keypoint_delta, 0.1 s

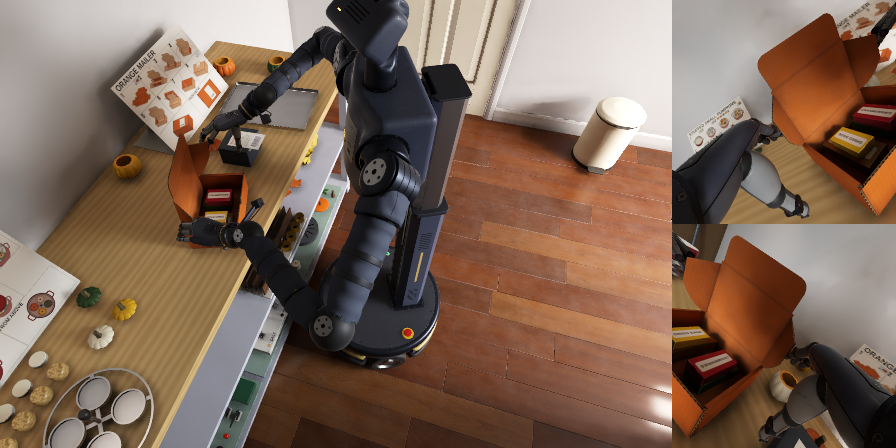R -406 969 1018, -36 90 -24, -85 -42 -32, 96, tips 15 -12 123, 23 107 124, 4 106 126, -13 107 121, -28 104 102. L -395 971 667, -37 90 22, 86 42 -28, 96, tips 15 12 123, 23 -103 125, 4 -107 125, -12 -107 122, -28 -104 102. Base. Camera 1951, -3 81 59, 100 3 0

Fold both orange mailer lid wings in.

R506501493513498489509503490t500501500i501501500m500500500r500500500l500501499 L504501505514498514510505512t500500500i502497498m500500500l500500500 B500500500
